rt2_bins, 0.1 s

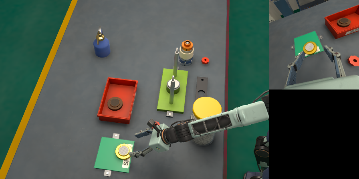R 699 316 67, 70 3 -71, 3 -100 0, 83. Camera 444 967 1416, 21 -56 -80, -95 -30 -4

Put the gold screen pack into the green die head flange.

0 131 130 124 128 128 128 102
